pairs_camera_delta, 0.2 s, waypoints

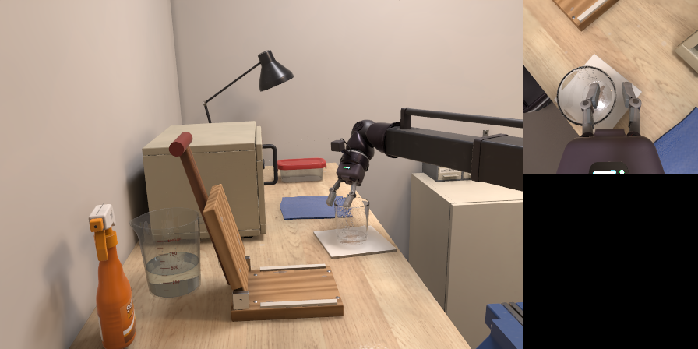R 179 66 1065, -41 84 -34, -78 -12 62, 32. Camera 434, -5 -97 -25

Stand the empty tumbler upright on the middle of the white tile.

position x=-1 y=-27 z=-7 rotation rx=-0.3 ry=+0.0 rz=+0.2
